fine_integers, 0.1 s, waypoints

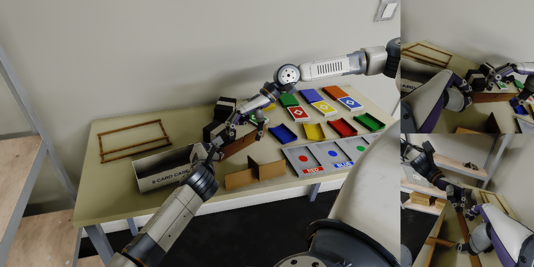R 484 -141 126, -21 33 -92, 64 76 13, 68, tips 15 5 124, 23 88 125, 6 88 125, -10 40 66, -21 39 60. L 502 -47 101, 3 -85 -53, -100 -2 -2, 0, tips 15 -39 124, 24 -51 125, 6 -53 125, -10 -43 56, -22 -42 51. Base. Camera 69 378 671, 60 -49 -63, -65 -76 -3
48447,-14111,12604,-9311,-26502,-3540,6775,1504,530,12433,2334,8822,12532,641,8789,12532,-1022,3993,6595,-2144,3896,5962,50186,-4656,10116,16199,-16051,9202,0,1483,-3890,12386,2425,-5142,12546,618,-5251,12466,-1004,-4313,5581,-2176,-4159,5143,0,0,0

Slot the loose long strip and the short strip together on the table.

45410,-13964,9869,-6148,-27740,-1791,6729,1489,528,12432,2331,8840,12531,637,8806,12535,-1027,4076,6607,-2077,3906,5851,49609,-4745,6061,16143,-16142,9283,32,1700,-5473,11799,2148,-4292,12166,520,-4645,12184,-1036,-4259,5592,-2120,-4114,5185,2,3,3
